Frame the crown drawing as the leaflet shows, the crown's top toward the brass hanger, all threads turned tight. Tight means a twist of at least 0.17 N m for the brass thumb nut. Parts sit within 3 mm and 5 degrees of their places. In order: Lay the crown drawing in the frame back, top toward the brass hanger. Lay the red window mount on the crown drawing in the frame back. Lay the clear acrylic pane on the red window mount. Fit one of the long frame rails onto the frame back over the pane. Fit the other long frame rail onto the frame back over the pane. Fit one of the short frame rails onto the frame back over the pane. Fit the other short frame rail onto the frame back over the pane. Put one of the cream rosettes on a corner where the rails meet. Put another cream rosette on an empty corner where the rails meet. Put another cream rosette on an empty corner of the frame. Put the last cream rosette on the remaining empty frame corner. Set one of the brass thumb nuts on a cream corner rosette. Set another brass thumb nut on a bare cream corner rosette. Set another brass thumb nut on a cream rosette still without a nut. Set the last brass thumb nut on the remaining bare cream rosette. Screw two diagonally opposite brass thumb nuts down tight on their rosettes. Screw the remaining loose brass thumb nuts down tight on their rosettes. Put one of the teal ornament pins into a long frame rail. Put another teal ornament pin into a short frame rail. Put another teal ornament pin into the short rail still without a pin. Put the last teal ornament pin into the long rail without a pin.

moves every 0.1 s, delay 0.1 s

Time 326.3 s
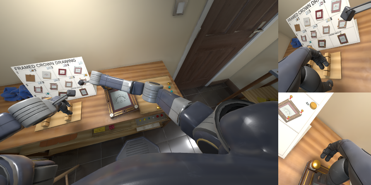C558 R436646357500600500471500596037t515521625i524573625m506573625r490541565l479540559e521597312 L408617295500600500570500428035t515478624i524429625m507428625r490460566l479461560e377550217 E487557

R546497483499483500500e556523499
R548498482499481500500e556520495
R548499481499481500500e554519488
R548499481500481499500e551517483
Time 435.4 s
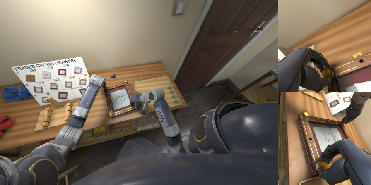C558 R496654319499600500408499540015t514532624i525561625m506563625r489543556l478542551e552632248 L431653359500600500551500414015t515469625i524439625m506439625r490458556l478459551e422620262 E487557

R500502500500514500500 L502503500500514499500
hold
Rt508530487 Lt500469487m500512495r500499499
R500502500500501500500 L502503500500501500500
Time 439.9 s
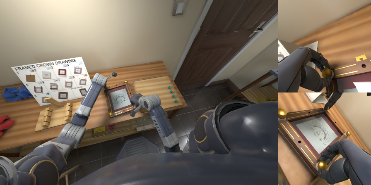C558 R496654320500600500434499575015t515531625i524561625m506562625r490542556l478542551e548630238 L431654359500600500561500421015t514469624i525438625m506438625r490458556l479459551e424619264 E487557

R500503500500523500500 L500503499500523500500
R501502500500522500500t508531487m500486494r500501499 L500502499500522500500
R501502500500514500500 L501502500500514500500t502470487i496515494m500513494
R501502501500506499500t511531487
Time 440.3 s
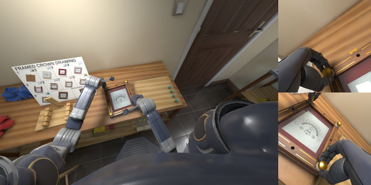C558 R496654320499600500460499592015t511532624i525561625m506563625r490542556l478542551e546628234 L431654359500600501533501406015t521468624i525437625m505440625r490457556l478458550e421620260 E487557

hold
Rt512531487 Lt498471488
R501502500
Rt513532487i496486495
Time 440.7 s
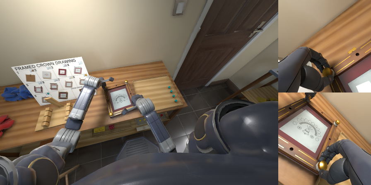C558 R496654320500600500462500593015t511532624i525561625m506563625r490543556l478542551e545628233 L431654359500600501532501405015t521468624i523437625m506440625r490457556l478458550e420620259 E487557

R501502500500501500500 L502502500500501499500
R501502500500506500500 L502502500500506499500t497471488m500512495
R501502500500511500500 L502502500500510500500
R500502500499509500500 L502502500499508500500
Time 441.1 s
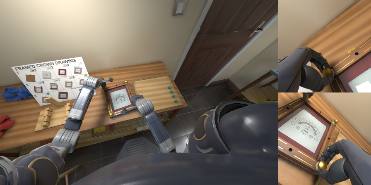C558 R496654320500600501467499595015t516531625i524562626m506562625r490543556l478542551e545628233 L431654359500600501527501404015t521468624i523437625m505440625r490457556l478458550e420620259 E487557

Lt495471488m500511495
R500503499
R500503499500500500500t505532486i497484494m499489495 L503502500500501500500
hold
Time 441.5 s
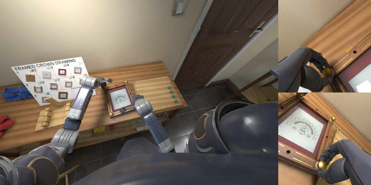C558 R496654320500600500473500596015t518531625i524562626m506561625r490543556l478542551e544628233 L431654359500600500522500402015t518468624i523436625m505440625r490457556l478458550e419620259 E487557

hold
R500500500t502518494i499491497m501494498 L502500500t498483494i499509497m501506497
R500498500t501501500i500499500m501499500 L503499500t500498500i500501500m500501500
Rt500498500i500501500m501501500 L503498500t500502500i500499500m500499500
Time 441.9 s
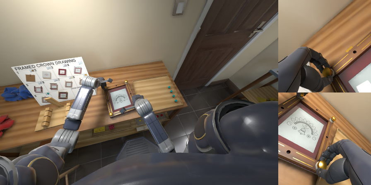C558 R496653320500600500472500596016t518531625i524563626m505561625r490543556l478542551e545628233 L431653359500600500522500402016t518469624i524436625m505440625r490457556l478458550e419620258 E487557

R500499499500497500500t497508498i499497499m501499499r500497510l501497509 Lt497494499i500502500m501501500r500503510l501502509
R501500498500479500500t499521493i499491497m500494497r500498508l501497507 Lt498481494i499508498m501507497r500502508l501502507
R501500498500463500500t501532488i498486495m500488495r500499504l501499504 Lt500471489i498513496m501512494r500501504l501501504
R500499499501471500500t502533486i498484494m499486494r500501497l501501498 Lt502469488i498514495m500515493r500500497l500500498
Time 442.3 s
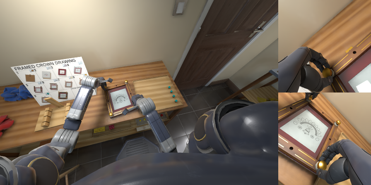C558 R497653319500600500453500588016t518531625i524563626m506562625r490540563l479539557e546628233 L431653358500600500522500402017t517469625i524436626m505438626r490460563l479461557e419620258 E487557

Rt499532487i497483494r500500497 Lt502469487i498514495r500500497
Rr500500497l500500498 Lt503469487r500499497l501499498
R500499499t496531487m501489495r500501497l500500498 Lm500516492r500499497l501499498
Ll501499498
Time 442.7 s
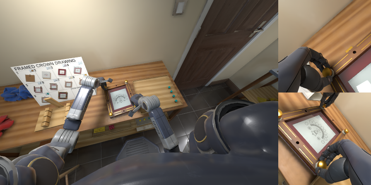C558 R496653319500600501438500579014t522532625i524563625m505560624r490541560l479540554e548629236 L431653358500600500522500402015t517468624i524437625m506438625r490459559l479460554e419620258 E487557

Rr500501498l500501498
R500501499 L502501499r500499498l500499498
R500503499t495531487r500501498l500501498 L502503499
R500503499 L502503499
hold
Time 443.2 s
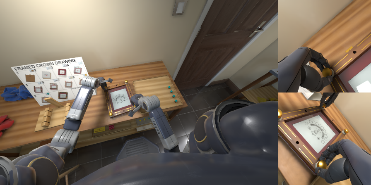C558 R496654319500600501439499579014t522532625i524563626m506560624r490542557l478541552e548629235 L431654359500600500521500402016t517468624i524437625m507438625r490458557l479459552e419620258 E487557

hold
R500503499499509500500t494531487 L502503499500510500500t504470487r500499499
R500503499499519500500e493497491 L502502499500520500500
R500502499500523500500 L502502499499523499500
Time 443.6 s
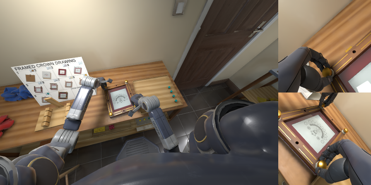C558 R496654320500600500443499582014t521532625i524563626m506560624r490542556l478541551e547629235 L431654359500600501516501401015t518468624i524437625m507438625r490458556l478458551e418620258 E487557

R500502500500522500500 L502502499499522499500
R501502500500514500500 L503502499500514500500
R502502500500506500500 L504502499500506500500t497471488i497515495m499513494
Rt503532487i498486495m499485494
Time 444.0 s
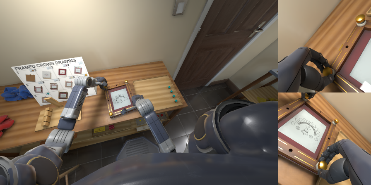C558 R496654319500600500467499595015t514532625i524561625m506562625r490542556l478541551e545628232 L431654359500600501488501401014t523467624i524436625m506440624r490457556l478458551e415618258 E487557

hold
R502502501500502500500t505532486i497486495
R502502501500510500500 L504502498500506500500
R502502500500518500500 L504502498500511500500
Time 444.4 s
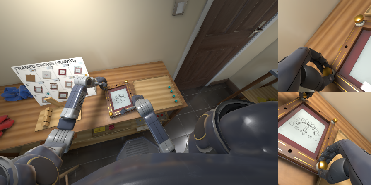C558 R496654319499600501469499595015t514532625i525561625m506562625r490542556l478541551e545628232 L431654359500600501487501401014t523467624i523436625m506440624r490457556l478458551e415618258 E487557

R502502500500514500500 L503502499499509500500t495471488
Rt507532486m500484493
L504502498
hold
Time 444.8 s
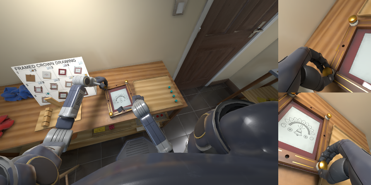C558 R496654319499600501485499599015t513532625i524561625m506563625r490542556l478541551e544627232 L431654359500600501476501403014t522467624i523436625m506440624r490457556l478458551e414616259 E487557

Rt508532486
hold
R502503500499502500500 L503502498499502500500
R502502500499507500500 L503502499500510500500t495471488e493495503
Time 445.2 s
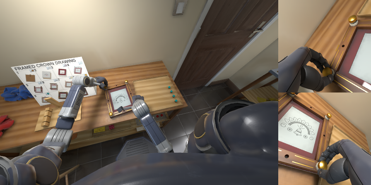C558 R496654319499600501485499599015t515532625i525561625m506563625r490542556l478541551e544627232 L431654359500600501476501403015t521467624i523436625m506440625r490457556l478458551e413617258 E487557

R502502500500511500500e492499500 L503502499500517500500
R502502500500509499500t508532486 L503502498499513500500
hold
R502502500500502500500
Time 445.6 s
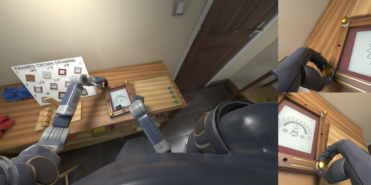C558 R496653319500600500495500600015t517532625i525562625m506562625r490542556l478541551e542627232 L431653359500600501461500408015t520467624i523436625m506439625r490457556l478458551e411614260 E487557

hold
hold
R501503500500510500500 L503502498500511499500
R501503500500519500500 L503502498500519500500
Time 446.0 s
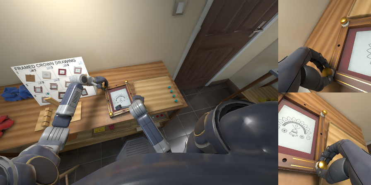C558 R496653319500600500496500600015t518532625i525562626m506562625r490542556l478541551e541627232 L431653359500600500460500408015t520467624i523436625m506439625r490457556l478458551e410614260 E487557

R501502500500515500500 L503502498499514500500
hold
hold
R501500500t505525490i497488496m499489495 L504500498t496478492i499511497m500510496
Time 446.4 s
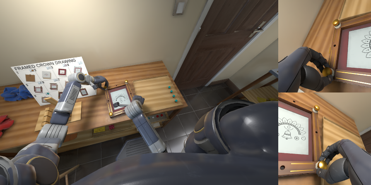C558 R497654319500600500513500599015t518532625i525562625m506561625r490542556l478541551e537626232 L431653359500600501445501416015t520467624i523436625m505439625r490457556l478458551e409611262 E487557

R500498500t501509498i499496499m500496499 L503499499t498492498i500504499m500504499
Rt500499500i500501500m500501500 L503498499t500501500i500499500m500499500
R501499500500497500500t500498500i500502500m501502500 L503499498500501500500t500502500i499497500m500498500
R501500499500479500500t501498500i500504500m500503500 Lt500502500i499496500m500497500
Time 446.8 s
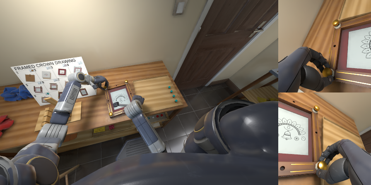C558 R496653319500600500513500599018t517529625i525563626m506563625r490542556l478541551e537626231 L431653359500600500445500417018t520470625i524435626m505438625r490457556l478458551e409611262 E487557

R501500499500459500500t501497500i500504500m500504500e530506505 L502499499500499500500t500503500i500495500m500496500
R501499499500450500500t499496499i500504500m500505500r500500503l500500503 L502499499500485500500t498507500m501493500r500502504l500500503
R501499500500448500500t498498499i500502500r500499504l500499503 L501499499500469500500t497505500i500499500r500501504l500501503
R501499500500447500500m500501500r500498507l501498506 L500499499500461500500t496503500r500502507l501502506
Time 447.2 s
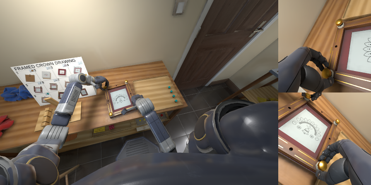C558 R496653319501600500464501593025t518526625i524567626m506567625r490542556l478541551e546628233 L432653358500600500452500412026t519473625i523430626m505434625r490458556l478458552e410613261 E487557

R501499499500446501500t498501500i499500500m500499500r500499504l500499504 L501499500500459500500m500499500
R501500499500445501500r500500504l500500503 L501500500500459500500r500500504l500500503
R501500499500445500500t499502500i499496500m500498500r500500504l500499503 L501500500500458500500t499496500i500503500m500502500r500500504l500501503
R501500499499445500500t499505500i500494500m500495500l501499503e530496568 L501499500500458501500t499493500i500505500m500505500e515501514
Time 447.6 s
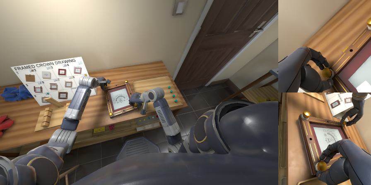C558 R496653320500600501404500529026t515526624i524568626m506567625r490541563l478540557e553632249 L431653359501600500518500402031t516476625i523431626m506430625r490459564l479460557e417619258 E487557

R502501498499446500500t500505500i500494500r500499502 L500499499500459501500i501505500r500501502
R503501499499463500500t500501500i500494500m500495500 L499499499500472500500t500494500i500506500m500505500
R501501499499485500500i500499499m500495500 L500500499500488500500t500499500i500506500m500505500
Rt500509498i499493498m500497499l500500499 Li500504500m500505500
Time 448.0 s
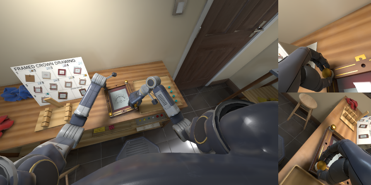C558 R496653319499600500406499466020t516528625i524563626m506563625r490540566l479539560e562629274 L431653358501600500562500421020t514471625i524436626m506435625r490460566l479461559e423619263 E487557

R501501498500500499500t501522493i498489496m500493496r500500497l500500498 Lt501497499i500502499m500501500
Rt502528490i498486496m499491495l501500497 Lt501486496i499506498m500504498r500500499l500499499
Rt502522492i498489496m500492496r500500497 Lt502476492i498512496m500508496r500500497l501499498
R501502498t502521493i498488496r500500497l501501497 Lt504467487i497516494m500514493l501500497
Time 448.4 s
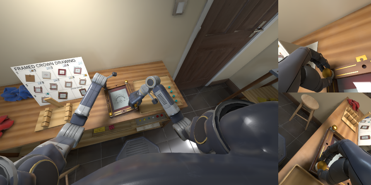C558 R496653319500600500406500465016t515531624i524562626m506561625r490540563l479539557e562629275 L431653358500600500562500422018t514470625i524437626m506437625r490460566l479461559e423619264 E487557

R501503498m500492497r500500497 Lt504470488m500513494r500500497l501500497
R501503498t502523492i498487496m499491496l500500498 L500501499t503478492i498512496m499509496r500500497
Rt503526490i498485495m499489495r500500497l500500498 L500503499m499509496r500500497l500500498
R501503499t503529488i497484494m500488494l500500498 Lt503477492m499510496r500500497l500500498
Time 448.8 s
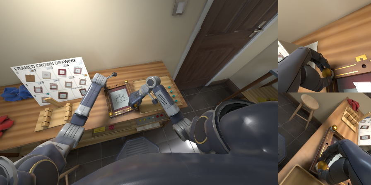C558 R496653319499600500406500466016t515531624i524562626m506561624r491540561l479540555e563629275 L432653358500600500562500422016t514469624i524438626m507437625r490460562l479461556e423619264 E487557

R500503499m500488495r500501497l500501498 Lt504474490i497514495m500511495r500500497l500499498
Rl500501498 Lt504471489i496515495m500512495l500499498
Rr499501498 Lt504470487i496516494m500513494r500499498l500499498
L500502499500501500500r500499498l500499498
R500503499500508500500 L500502499500508500500
R500503499500517500500r500502499l500501499 L500502499500517500500
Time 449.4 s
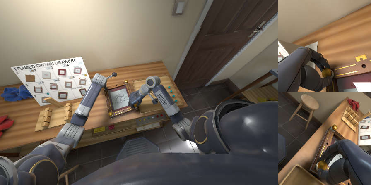C558 R496654319499600500406500465015t515531624i524562626m506561624r490541557l479541552e562629275 L431654359500600501562501421016t514468624i524438626m507438625r491459558l479459552e423619264 E487557

R500502499500522500500 L500502499499522500500t504470488r499499499l500499499
R500502499500523499500 L500502499499523500500
R500502500500517499500t508528489 L501502500500516500500
Lt500470488m499511496r500498499
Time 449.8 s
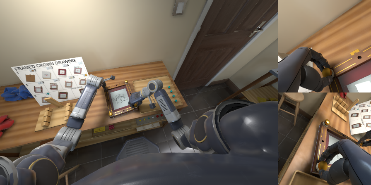C558 R496654319500600500400500493015t510531624i524560625m506562625r490543556l478541551e559631265 L431654359500600500537500407016t518468624i524437626m507439624r490459557l478458551e420620260 E487557

R501502501500502500500t511529489m500486494 L502502499500502500500
hold
hold
R501502500500505500500 L501502499500505499500
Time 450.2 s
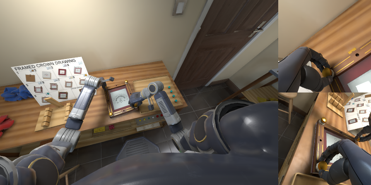C558 R496654319500600501400500499015t511531624i524560625m506562625r490543556l478542551e558631263 L431654359500600501532501405015t517468624i524437626m506439625r490457556l478458551e420620259 E487557

R501503500500511500500t511529488 L501502499500511499500e493498497
R501502500500510500500 L501502499500510500500t499470488m500511495
hold
Lt497470487m500510495
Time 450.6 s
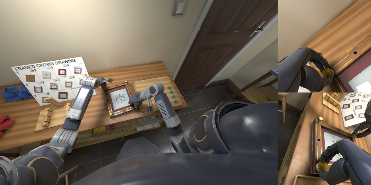C558 R496654319499600501400499509015t511531624i524560625m507563625r490543556l478542551e557632259 L431654359500600501522501403015t519468624i524437626m506439625r490457556l478458551e418619258 E487557

Rt513529488
hold
Lt497470488
R501503500499502499500 L501502500499501500500
R501503500499509499500 L501502500499508500500
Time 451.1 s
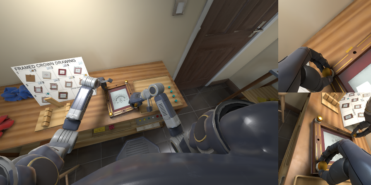C558 R496654319499600501400499509016t512531624i524560625m507562625r490543556l478542551e557632259 L431654359500600501522501402015t518468624i524437626m506439624r490457556l478458551e418619258 E487557

R501502500500517500500t514530488 L501502499500517500500t496470488
R501502500500515500500 L501502499500515500500
R500502499 L501502499500507500500
hold
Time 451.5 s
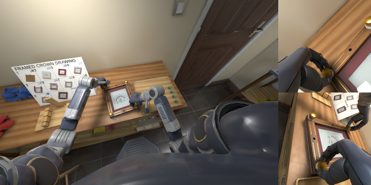C558 R496654320500600500403500526016t516531624i524562625m507562624r490543556l478542551e555632254 L431654359500600500505500400016t514468624i524438626m506438625r490457556l478458551e416618258 E487557

R501503499500501500500
hold
Rt508529488i497483494
R500502499t506525490i497486495m499489495 Lt500475490i498514495m500510496
R500501498t503511497i499494498m499496498 L500501499t500489497i499506498m500504498
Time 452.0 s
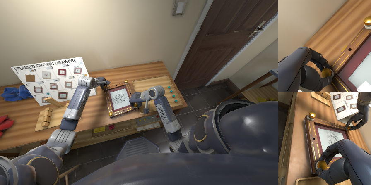C558 R496654320500600501404499527016t517531624i524562625m507561624r490543556l478542551e554632253 L431654359500600501504501400016t514468624i524438626m506438625r490457556l478458551e416618258 E487557

R500499498t500499500i500501500m500501500 L501499500t500501500i500499500m500499500
R500498498t500498500i500502500m501502500 L501498500t500502500i500498500m500498500
R500499499500500500500t501497500i500503500m501503500 Lt501495499i500502499m500500501r500502507l501502506
R500499499500487500500t501497500i500504500m500503500 Lt502483495i499508498m500505498r500503509l501503507
R500499499500470500500t499501500i499496500m499501501r500498507l501498506 Lt502478493i498510497m500508497r500501504l501501504
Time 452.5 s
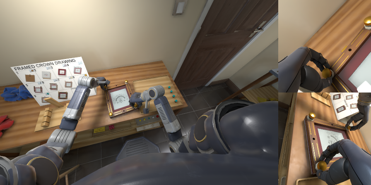C558 R496653319500600500404500527021t516528624i524564626m507564625r490543556l478542551e554632253 L432653359500600500504500400020t515471625i524436625m506436625r490457557l478459552e416618257 E487557

R501500499500460500500t498501500i499494500m499501501r500498510l501498509 Lt502478493i498511497m500510496r500499498l500499498
R501500500500459500500r500498509e521490553 Lt502478492i498512496r500500497l501500498
R501500500500473500500t499501500i500498500 Lt502476492m500510496r500500497l500500498
R501500499500489500500t500511497i499495498m500495498r500500501l500499500 Lt502473490i498513496m499511495r500499497l500499498
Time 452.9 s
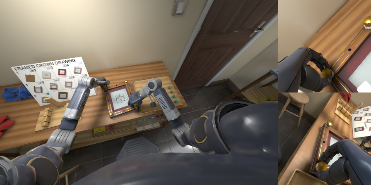C558 R496653319500600501403500475022t516527625i524562626m506566625r490540565l479539559e562630272 L432653359500600500504500400016t515469624i524438625m506437625r490458560l479460554e416618257 E487557

Rt502521493i498489496m500490496r500500497l500500497 Lt503470488i497514495m499512495r500499497l500499498
Rt502524492i498487495m500489496 Lt503469487i497515495m499513494l500499498
Rt502520494i498489496m500493497r500500497l501500497 L500501500t503471489i497514495m500512495r499499498l500499498
Ri498488496m500493497r500500497l501501498 L500503500t502478492i498511496m500509496
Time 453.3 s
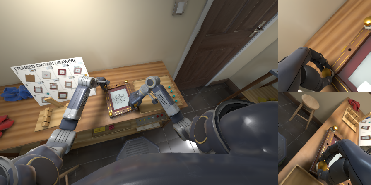C558 R496653319500600501406500465017t515530624i524561626m506562624r490540564l479539557e563629275 L432653359500600500504500400016t515468624i524438625m506437625r490458557l479459552e416618257 E487557

R501501500r500500497l501501498 Lt502475491i498512496m500510496
R501503500l500500498 Lt503472489i498513495m500511495
R500503500t502521493m500492497r500500497l500500498 Lt503469487i498514495m500513495
Rt502524492i498486495m499491497l500500498
